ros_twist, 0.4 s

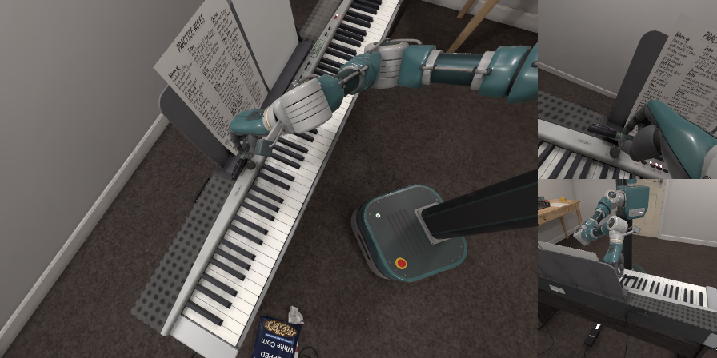R 627 -330 92, 22 15 -96, 64 -77 3, 0, tips 16 36 124, 16 57 125, 7 45 63, -10 43 56, -22 42 51. Camera 629 -68 623, -6 -32 -95, -95 31 -4

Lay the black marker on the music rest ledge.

twist: {linear: {x: -0.133, y: -0.158, z: -0.033}, angular: {x: -0.02, y: -0.03, z: -0.36}}
gripper: {position: 0.001}
thumb: {thumb_x: -0.001, thumb_y: -0.003, thumb_z: 0.001}
index: {index_x: 0.000, index_y: 0.000, index_z: 0.000}
middle: {middle_x: 0.000, middle_y: 0.000, middle_z: 0.000}
ring: {ring_x: 0.000, ring_y: 0.000, ring_z: 0.000}
little: {little_x: 0.000, little_y: 0.000, little_z: 0.000}
